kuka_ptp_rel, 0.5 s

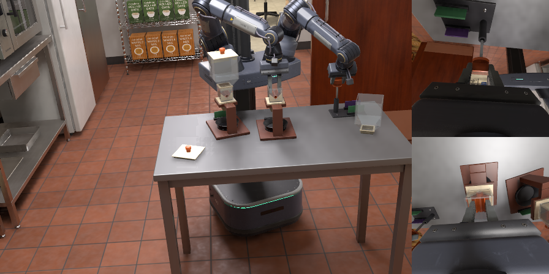R joints 5 45 31 87 -44 66 62, 516 -110 992, 0 1 -100, -33 -94 -1, 23. L joints -29 75 -59 61 18 99 -32, 485 210 956, -62 22 -76, -33 -94 0, 37. Torso joints 571. Base. Camera 2163 -929 1701, -86 26 -44, 33 94 -8

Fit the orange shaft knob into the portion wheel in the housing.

R: PTP_REL {A1 0.00, A2 0.29, A3 -0.09, A4 -0.15, A5 -0.02, A6 -0.06, A7 -0.06}
R: GRIP(38.0)
L: PTP_REL {A1 -14.61, A2 -13.48, A3 -2.16, A4 20.50, A5 3.86, A6 -17.67, A7 0.93}
L: GRIP(27.2)
